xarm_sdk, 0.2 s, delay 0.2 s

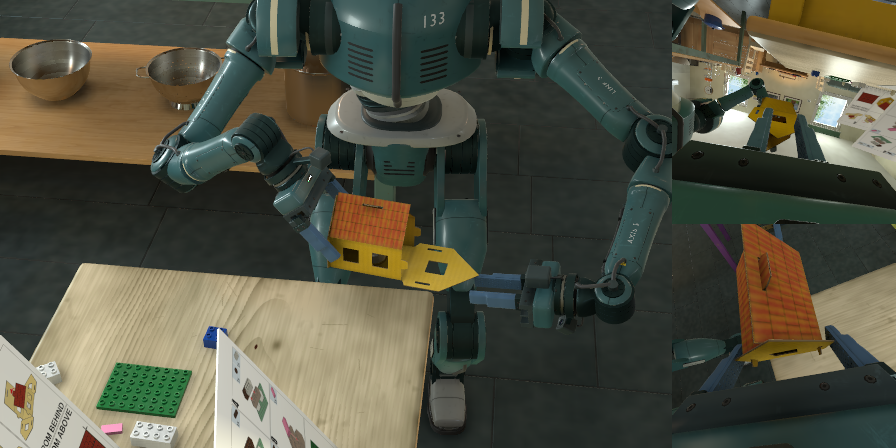R 438 -72 929, 13 64 -76, 98 -20 0, 105. L 487 153 862, -20 -97 -14, 98 -20 -1, 30. Camera 1718 74 1967, -78 -9 -62, -10 99 -3
right.set_servo_cartesian([437.7, -71.9, 928.7, -179.7, -40.6, 78.0])
right.set_gripper_position(813)
left.set_servo_cartesian([486.8, 153.1, 861.6, -176.5, 81.7, 81.7])
left.set_gripper_position(235)

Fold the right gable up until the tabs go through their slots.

right.set_servo_cartesian([437.7, -72.0, 928.8, -179.7, -40.6, 78.0])
right.set_gripper_position(770)
left.set_servo_cartesian([482.4, 131.0, 878.1, -177.4, 80.2, 81.0])
